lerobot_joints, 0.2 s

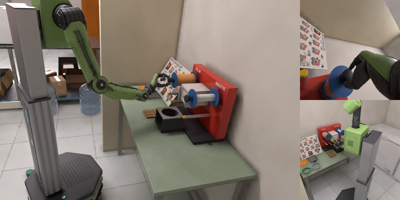R joints 7 20 65 43 -32, 614 -330 267, 92 -38 0, 28 68 68, 22, tips 13 20 125, 17 70 125, 7 45 70, -10 42 62. Torso joints 822. Base. Camera -342 -1272 775, 59 68 -44, 78 -62 8
{"j1.pos": 7.4, "j2.pos": 20.1, "j3.pos": 65.1, "j4.pos": 42.9, "j5.pos": -31.9, "grip.pos": 23, "thumb_x.pos": 13.0, "thumb_y.pos": 20.0, "thumb_z.pos": 124.9, "index_x.pos": 17.0, "index_y.pos": 69.5, "index_z.pos": 125.2, "middle_x.pos": 6.7, "middle_y.pos": 45.1, "middle_z.pos": 69.7, "ring_x.pos": -9.9, "ring_y.pos": 42.0, "ring_z.pos": 62.0, "t1.pos": 821.6, "forward.pos": 0.0, "left.pos": 0.0, "turn_left.pos": 0.0}

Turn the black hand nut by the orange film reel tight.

{"j1.pos": 7.4, "j2.pos": 19.9, "j3.pos": 64.9, "j4.pos": 43.0, "j5.pos": -32.0, "grip.pos": 8, "thumb_x.pos": 15.0, "thumb_y.pos": 19.0, "thumb_z.pos": 123.9, "index_x.pos": 15.0, "index_y.pos": 70.5, "index_z.pos": 125.2, "middle_x.pos": 6.6, "middle_y.pos": 45.0, "middle_z.pos": 68.9, "ring_x.pos": -9.9, "ring_y.pos": 42.0, "ring_z.pos": 62.1, "t1.pos": 821.5, "forward.pos": -0.1, "left.pos": 0.0, "turn_left.pos": 0.0}
